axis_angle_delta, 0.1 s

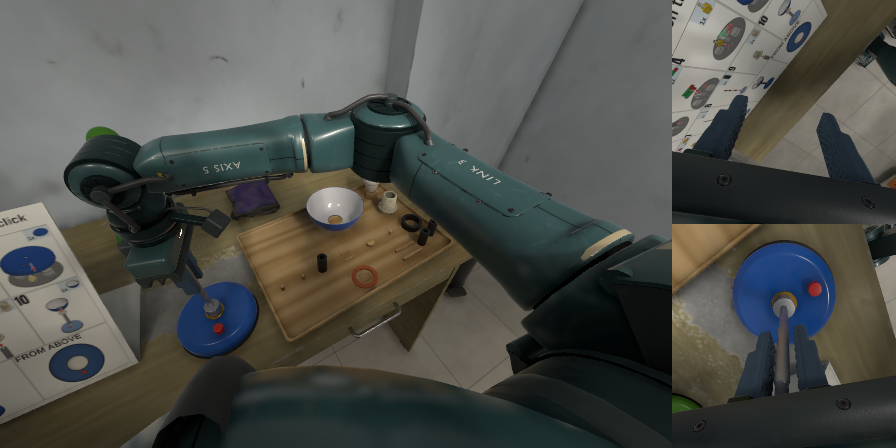R 407 101 142, 1 -1 -100, -99 15 -1, 18. L 381 361 300, 1 0 -100, -86 -52 -1, 64. Base. Head -22 45. Camera 105 -30 503, 66 -26 -71, -37 -93 0

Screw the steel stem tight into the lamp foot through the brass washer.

right position: 0.0 0.0 0.0; rotation: 0.37 -0.11 0.92 0.5; gripper: 0.0
